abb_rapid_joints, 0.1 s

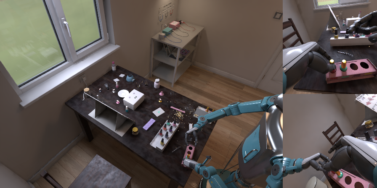R joints 40 21 -61 73 130 -31 -11, 460 67 920, -38 90 -21, 92 38 -2, 25, tips 15 19 124, 15 75 125, 6 44 74. L joints 11 39 -39 109 13 -41 77, 451 149 828, 14 -56 -82, -97 -24 -1, 3, tips 16 -35 124, 16 -61 125, 7 -45 63. Torso joints 355. Base. Camera 522 787 2058, 31 -64 -71, -90 -44 0
T_ROB_R: MoveAbsJ [40.3,20.6,-60.9,72.8,130.2,-30.8,-11.5], vmax, fine, tool0;
T_ROB_R: g_MoveTo 25.5;
T_ROB_R: Set_thumb [15.1,18.9,124.2];
T_ROB_R: Set_index [15.1,75.1,125.4];
T_ROB_R: Set_middle [6.1,43.7,74.2];
T_ROB_L: MoveAbsJ [11.4,39.2,-38.8,108.9,12.8,-41.5,77.2], vmax, fine, tool0;
T_ROB_L: g_MoveTo 3.2;
T_ROB_L: Set_thumb [15.7,-34.8,123.8];
T_ROB_L: Set_index [16.1,-61.4,124.9];
T_ROB_L: Set_middle [6.6,-44.6,62.8];
Set_torso [355.4];
Set_base [0.0,0.0,0.0];

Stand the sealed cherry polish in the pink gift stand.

T_ROB_R: g_MoveTo 25.1;
T_ROB_R: Set_thumb [15.1,18.5,124.3];
T_ROB_R: Set_index [15.1,75.1,125.1];
T_ROB_R: Set_middle [6.1,43.8,74.3];
T_ROB_L: MoveAbsJ [11.1,38.4,-38.9,107.2,12.1,-40.1,77.0], vmax, fine, tool0;
T_ROB_L: g_MoveTo 0.0;
T_ROB_L: Set_thumb [17.2,-46.6,119.9];
T_ROB_L: Set_index [17.7,-49.5,121.0];
T_ROB_L: Set_middle [6.6,-44.7,62.8];
